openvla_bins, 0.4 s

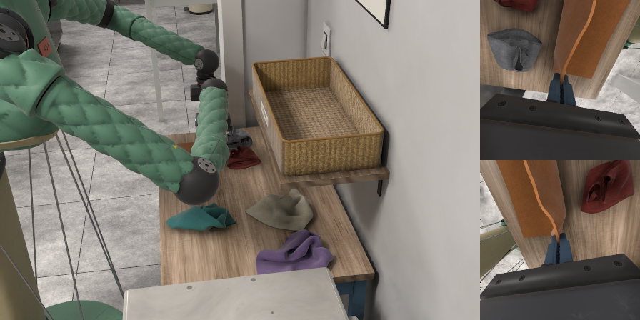R -95 -45 1971, -7 80 59, 99 -2 14, 3. L -123 -153 2153, -3 91 41, -99 3 -14, 3. Base. Camera 1871, -3 -85 -52

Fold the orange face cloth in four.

116 131 125 127 139 116 2 120 130 127 133 139 118 7 128 128 128
